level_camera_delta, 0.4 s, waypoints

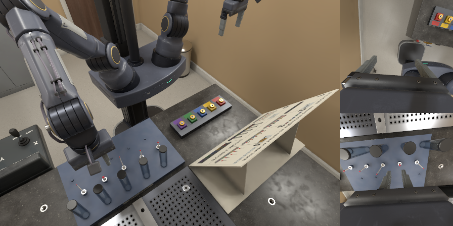R -207 544 257, 0 100 1, -82 1 -58, 29. L 263 425 847, 0 100 0, -74 0 -67, 110. Base. Camera 664, 0 77 64, 100 0 0

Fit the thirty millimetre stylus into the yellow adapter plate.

R489542491499500500500 L500500500 B500500501
